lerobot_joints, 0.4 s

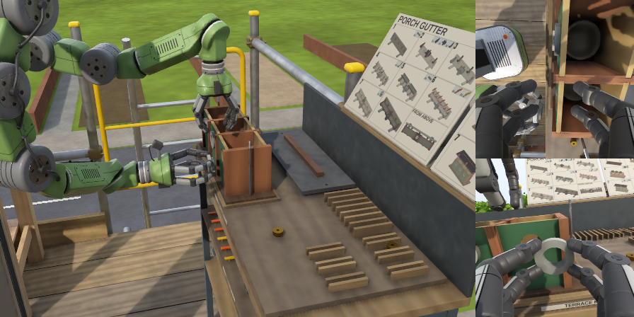R joints -42 -37 35 69 54 73 12, 465 -137 120, 96 -28 3, -28 -96 -7, 29, tips 19 -23 146, 18 22 146, -18 23 146, -18 -23 146. L joints -31 19 45 47 122 145 -39, 525 -72 201, 1 0 -100, 98 -21 1, 46, tips 18 31 147, 18 -31 147, -18 -31 147, -18 31 147. Torso joints 844. Base. Camera 43 -1216 685, 39 82 -43, 90 -44 -2
{"right_j1.pos": -42.0, "right_j2.pos": -37.0, "right_j3.pos": 34.6, "right_j4.pos": 69.1, "right_j5.pos": 54.4, "right_j6.pos": 72.7, "right_j7.pos": 11.7, "right_grip.pos": 23, "right_thumb_x.pos": 19.1, "right_thumb_y.pos": -22.8, "right_thumb_z.pos": 145.8, "right_index_x.pos": 18.4, "right_index_y.pos": 22.2, "right_index_z.pos": 146.0, "right_middle_x.pos": -18.4, "right_middle_y.pos": 23.0, "right_middle_z.pos": 145.9, "right_ring_x.pos": -18.4, "right_ring_y.pos": -23.3, "right_ring_z.pos": 146.0, "left_j1.pos": -31.4, "left_j2.pos": 19.3, "left_j3.pos": 45.2, "left_j4.pos": 47.2, "left_j5.pos": 122.0, "left_j6.pos": 145.1, "left_j7.pos": -38.7, "left_grip.pos": 36, "left_thumb_x.pos": 17.9, "left_thumb_y.pos": 30.7, "left_thumb_z.pos": 146.6, "left_index_x.pos": 18.4, "left_index_y.pos": -30.8, "left_index_z.pos": 147.1, "left_middle_x.pos": -18.4, "left_middle_y.pos": -30.8, "left_middle_z.pos": 146.8, "left_ring_x.pos": -18.4, "left_ring_y.pos": 30.6, "left_ring_z.pos": 147.0, "t1.pos": 844.4, "forward.pos": 0.0, "left.pos": 0.0, "turn_left.pos": 0.0}

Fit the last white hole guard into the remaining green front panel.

{"right_j1.pos": -38.2, "right_j2.pos": -33.6, "right_j3.pos": 32.2, "right_j4.pos": 66.8, "right_j5.pos": 46.0, "right_j6.pos": 62.4, "right_j7.pos": 18.5, "right_grip.pos": 12, "right_thumb_x.pos": 18.6, "right_thumb_y.pos": -10.5, "right_thumb_z.pos": 141.4, "right_index_x.pos": 19.4, "right_index_y.pos": 4.2, "right_index_z.pos": 140.0, "right_middle_x.pos": -17.4, "right_middle_y.pos": 5.0, "right_middle_z.pos": 139.9, "right_ring_x.pos": -17.4, "right_ring_y.pos": -4.3, "right_ring_z.pos": 139.0, "left_j1.pos": -35.3, "left_j2.pos": 23.6, "left_j3.pos": 40.6, "left_j4.pos": 46.3, "left_j5.pos": 123.7, "left_j6.pos": 143.3, "left_j7.pos": -33.2, "left_grip.pos": 36, "left_thumb_x.pos": 17.9, "left_thumb_y.pos": 30.9, "left_thumb_z.pos": 146.6, "left_index_x.pos": 18.4, "left_index_y.pos": -31.1, "left_index_z.pos": 147.0, "left_middle_x.pos": -18.4, "left_middle_y.pos": -31.0, "left_middle_z.pos": 146.7, "left_ring_x.pos": -18.4, "left_ring_y.pos": 31.1, "left_ring_z.pos": 147.1, "t1.pos": 844.4, "forward.pos": 0.0, "left.pos": -0.1, "turn_left.pos": 0.0}
